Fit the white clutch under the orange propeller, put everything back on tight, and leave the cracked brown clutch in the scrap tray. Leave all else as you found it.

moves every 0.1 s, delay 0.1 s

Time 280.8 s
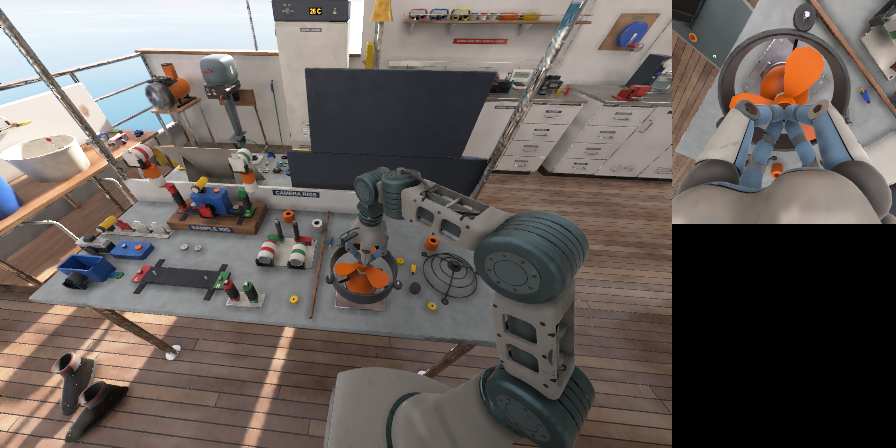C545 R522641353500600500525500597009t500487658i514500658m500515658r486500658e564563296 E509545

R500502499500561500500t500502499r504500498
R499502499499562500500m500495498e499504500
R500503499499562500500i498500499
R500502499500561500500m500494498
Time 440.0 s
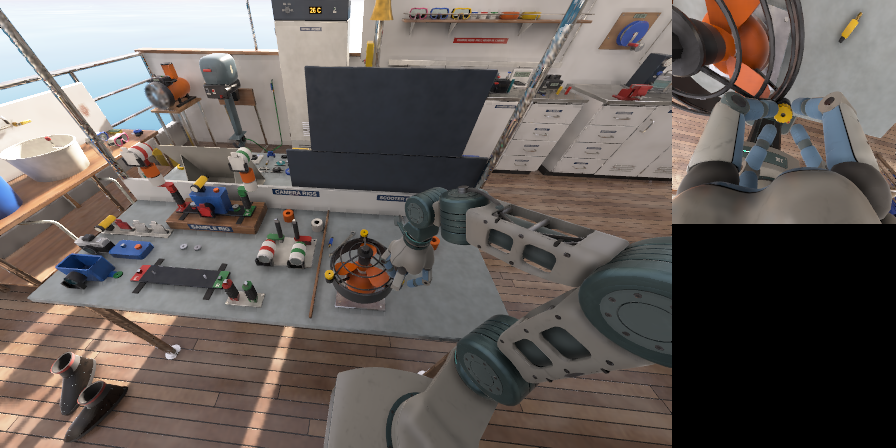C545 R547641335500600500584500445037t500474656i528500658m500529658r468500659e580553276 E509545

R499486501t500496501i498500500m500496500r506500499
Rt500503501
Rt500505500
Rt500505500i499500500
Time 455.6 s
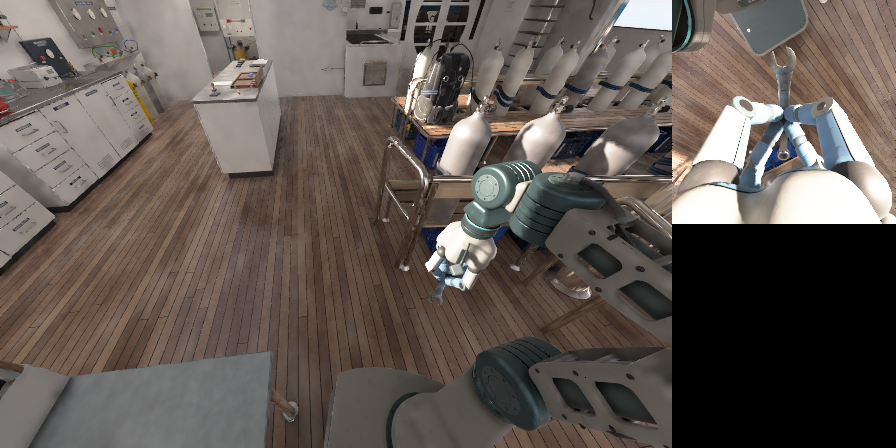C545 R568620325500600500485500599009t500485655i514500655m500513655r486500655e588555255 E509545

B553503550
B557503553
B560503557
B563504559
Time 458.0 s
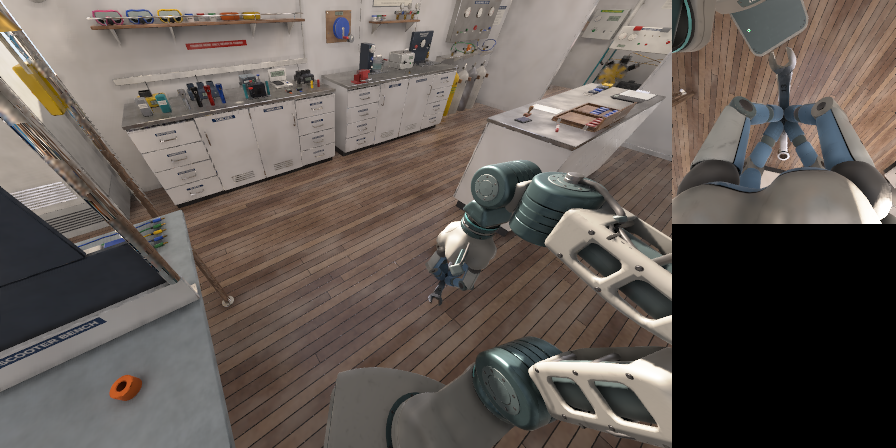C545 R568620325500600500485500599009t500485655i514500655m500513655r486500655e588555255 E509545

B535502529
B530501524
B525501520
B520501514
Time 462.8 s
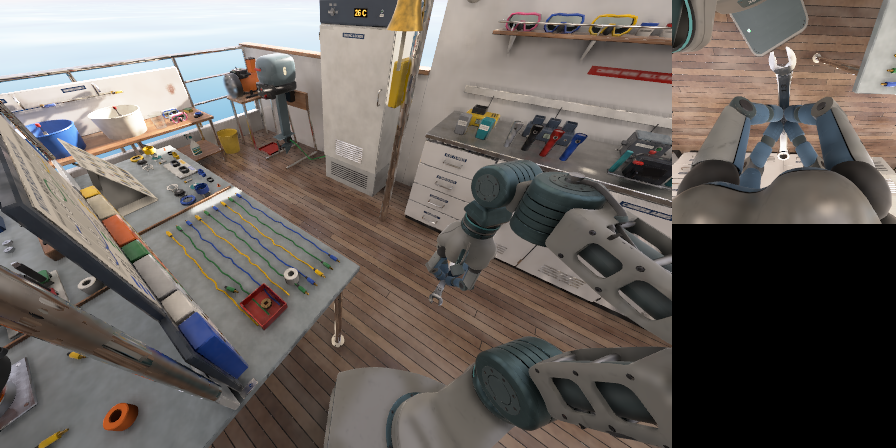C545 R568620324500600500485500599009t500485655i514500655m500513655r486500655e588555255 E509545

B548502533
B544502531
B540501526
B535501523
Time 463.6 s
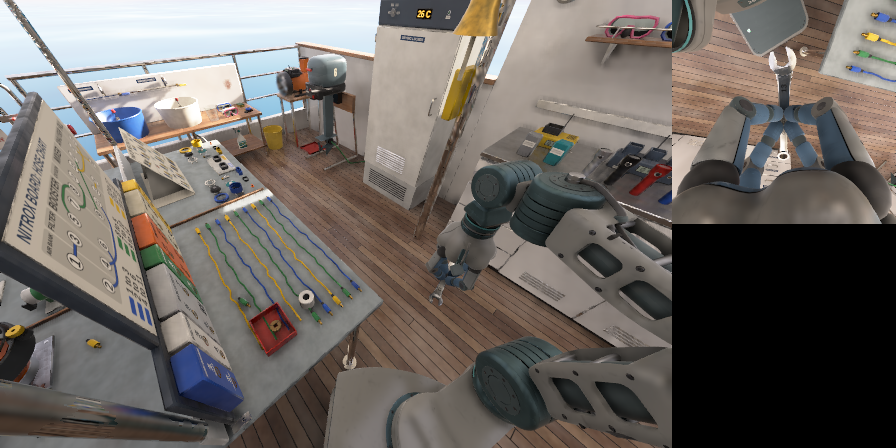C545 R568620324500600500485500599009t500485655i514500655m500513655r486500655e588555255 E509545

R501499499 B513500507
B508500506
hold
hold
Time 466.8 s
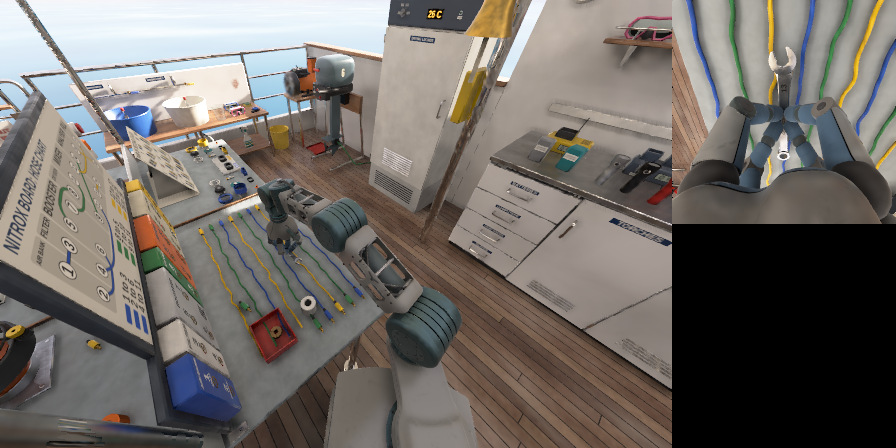C545 R452674386501600499400501501009t500485655i514500655m500513655r486500655e502592337 E509545

R500516502
R501512501
R502507500
hold
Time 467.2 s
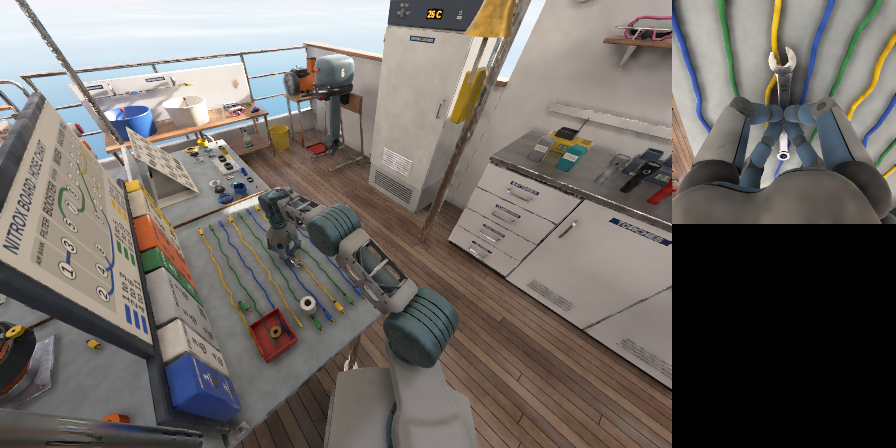C545 R451682387500600499400500495009t500485655i514500655m500513655r486500655e500596338 E509545

R500500500
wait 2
Rt500508495i485500491m500486491r515500491
Rt500497500i500500499m500501499r500500499
Rt500489502i511500502m500512502r489500502
Rt500488503i513500503m500514503r487500503
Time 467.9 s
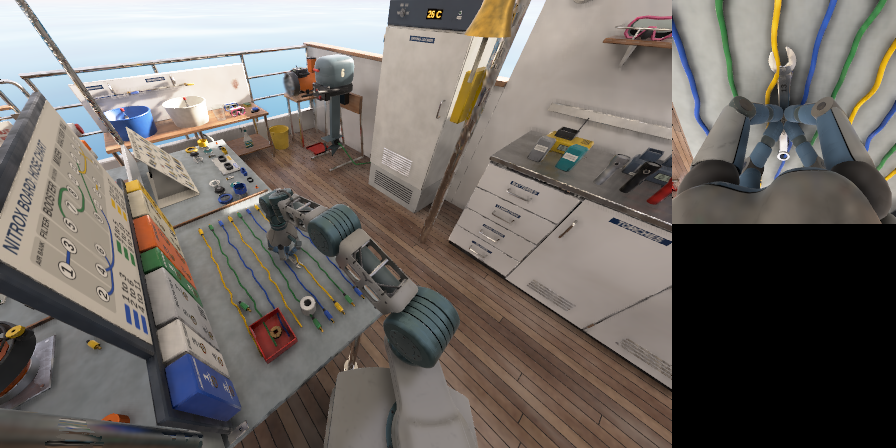C545 R451682387500600500400500495009t500485655i514500655m500513654r485500655e500596338 E509545

Rt500490502i514500503m500513503r486500503
Rt500495502i506500502m500506502r494500502
Ri504500501m500501501r498500501
Rt500499500i499500500m500499500
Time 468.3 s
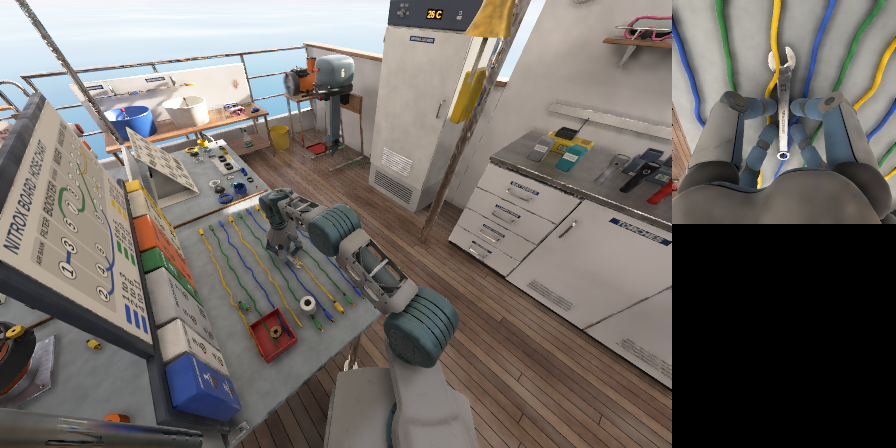C545 R451682387500600500400500495035t500473657i527500657m500527657r473500657e500596338 E509545

Rt500504498i493500497m500493497r507500497
R501501500t500507497i488500495m500489495r511500495
Rt500500501i501500501m500501501r500500501
Rt500497502r495500502
R500499500
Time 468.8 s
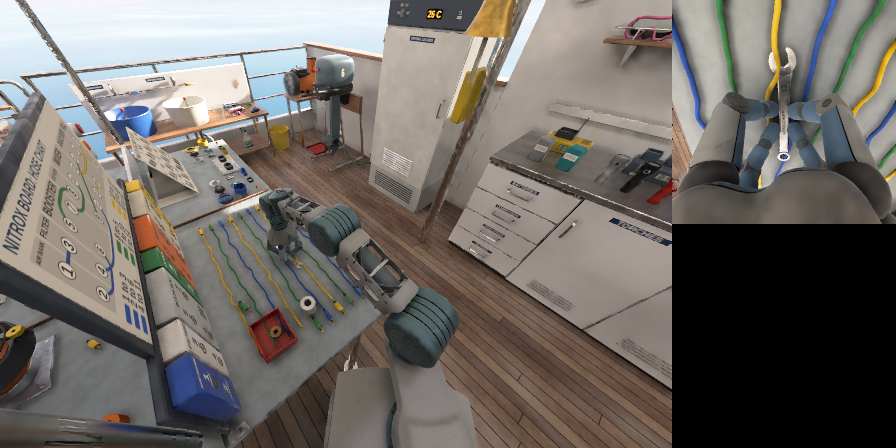C545 R451682387500600500400500495024t500477656i520500655m500520655r480500655e500596338 E509545

R500499500t500497501m500503501r497500501
R500497500i502500500m500502500
R500492500
R500484500
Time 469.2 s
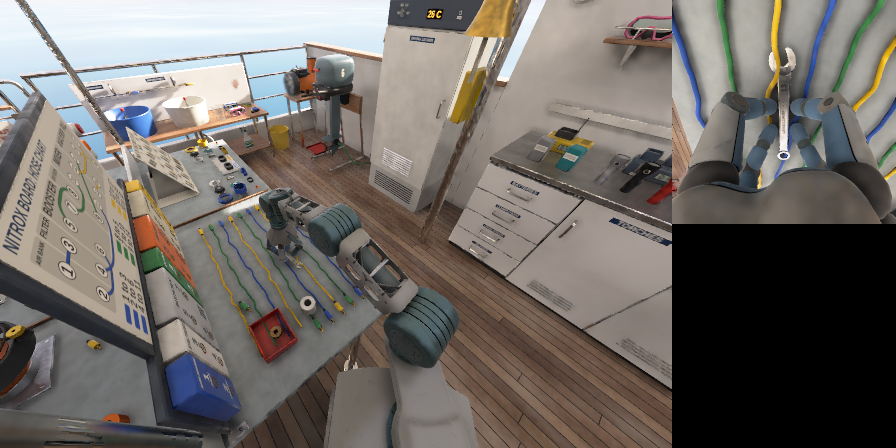C545 R451681387500600500400500495033t500473658i526500658m500526658r474500657e500596338 E509545

R500480500
R500486500
R501495500
hold
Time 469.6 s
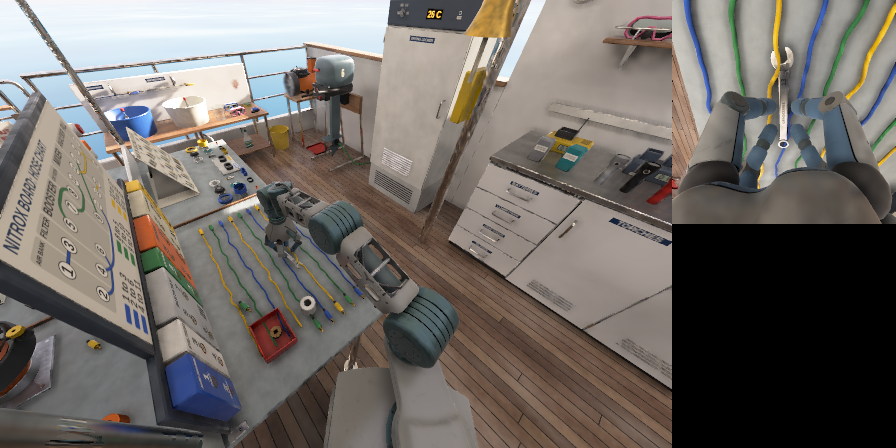C545 R451675387500600500400500495034t500473658i526500657m500526657r473500657e500593337 E509545

hold
R500489499t500494500i506500500m500506500r494500500
R501477497t500483500i518500500m500518500r482500500
R507466488t500484500e513480490
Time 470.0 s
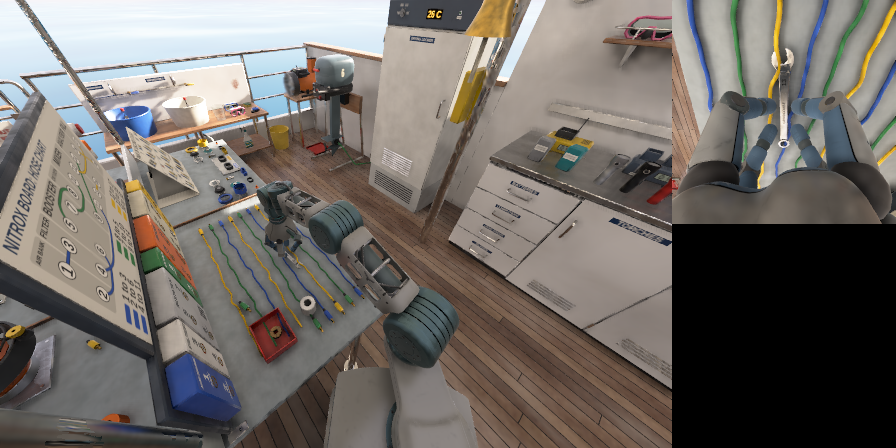C545 R451673387500600500400500495037t500472658i528500657m500528657r472500658e501592337 E509545

R515461477e522471484
R521460468e529464477
R522463464e530465475
R519470468e526473478
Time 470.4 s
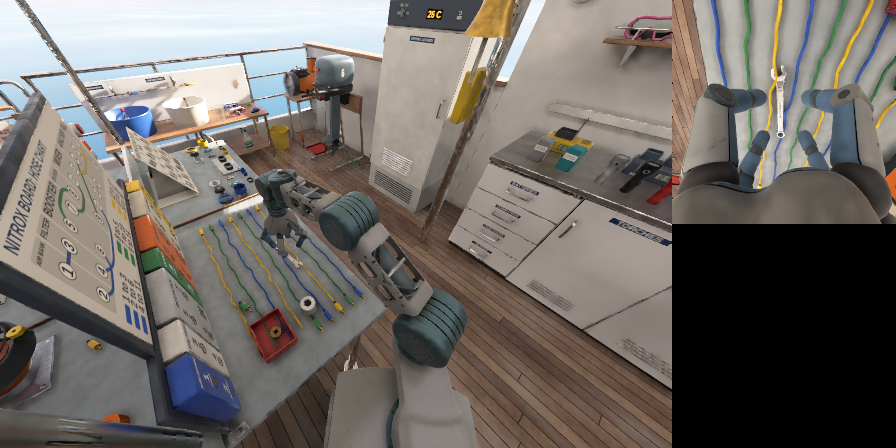C545 R456658379499600500400500495069t500456658i544500657m500544657r456500658e509581330 E509545

R515477475
R511485482
R508489487
R504494493
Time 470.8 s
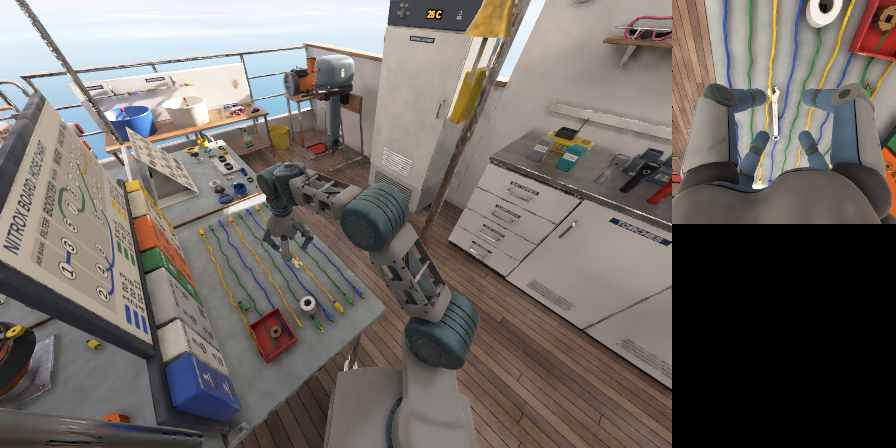C545 R463648368499600500400499495070t500456658i544500657m500544657r456500658e519571322 E509545

R502498498
hold
hold
hold
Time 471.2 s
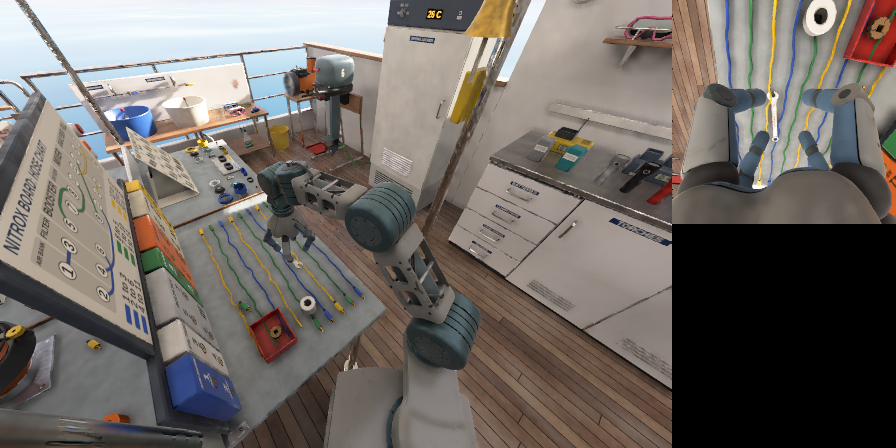C545 R464646366500600500400500495070t500456658i544500657m500544657r456500658e520570321 E509545

hold
hold
hold
hold
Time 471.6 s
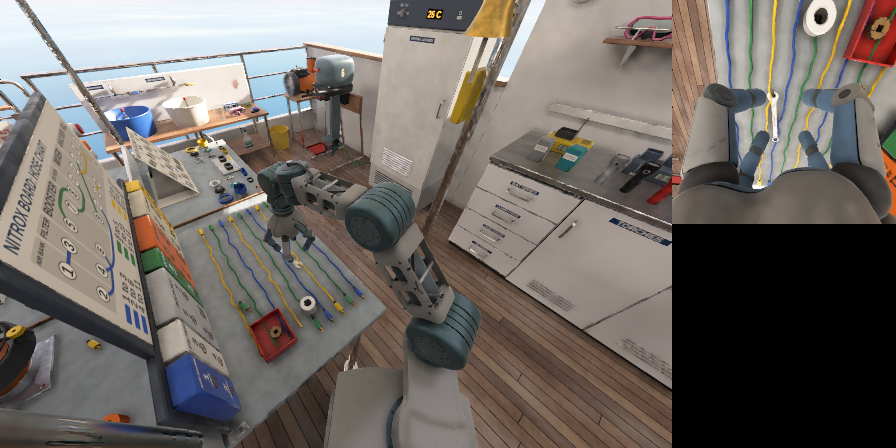C545 R464646366500600500400500495070t500456658i544500657m500544657r456500658e520570321 E509545

hold
hold
hold
hold
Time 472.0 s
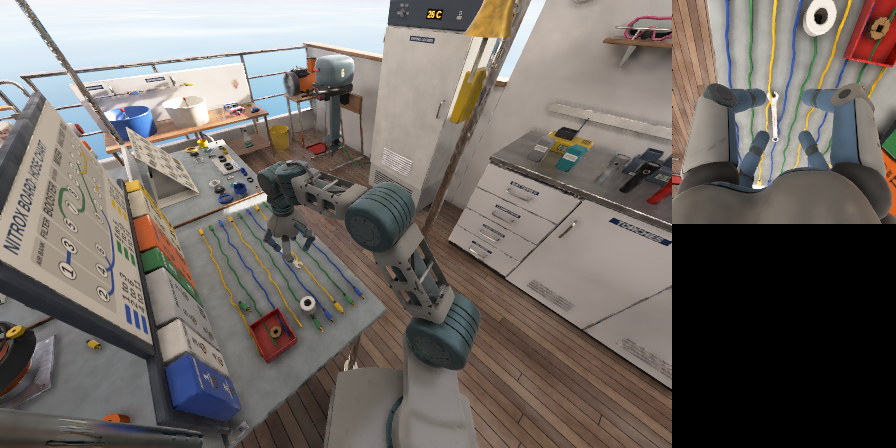C545 R464646366500600500400500495070t500456658i544500657m500544657r456500658e520570321 E509545

done
